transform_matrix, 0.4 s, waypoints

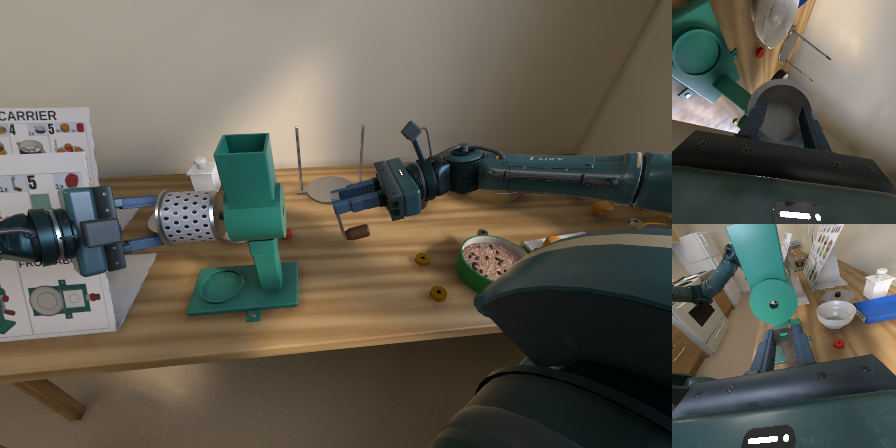R 425 -296 185, 48 85 -22, 87 -50 0, 23. L 546 -56 183, 19 -92 -34, 41 -24 88, 45. Base. Head -36 39. Camera 99 -51 467, 63 -46 -63, -59 -81 0
right matrix: 0.107 0.868 0.485 0.425 0.193 -0.496 0.846 -0.296 0.975 0.003 -0.221 0.185; gripper: 0.023
left matrix: 0.893 0.409 0.188 0.546 0.304 -0.241 -0.922 -0.056 -0.332 0.880 -0.340 0.183; gripper: 0.045
base: 0.000 0.000 0.000
head: -0.630 0.681

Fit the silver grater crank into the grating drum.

right matrix: 0.000 0.863 0.504 0.424 -0.001 -0.504 0.863 -0.273 1.000 0.000 0.001 0.185; gripper: 0.000
left matrix: 0.893 0.410 0.187 0.544 0.302 -0.238 -0.923 -0.058 -0.334 0.880 -0.337 0.183; gripper: 0.049
